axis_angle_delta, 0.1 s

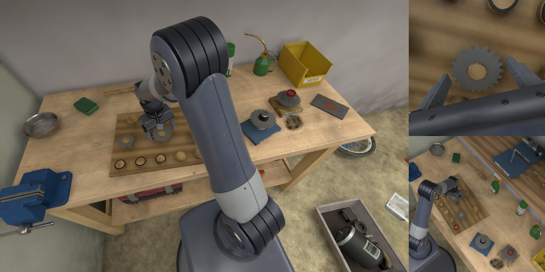R 492 164 51, 1 0 -100, -35 93 0, 95. Camera 10 132 668, 55 -17 -82, -30 -95 0

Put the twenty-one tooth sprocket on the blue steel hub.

position: 0.0 0.0 0.0; gripper: 7.3
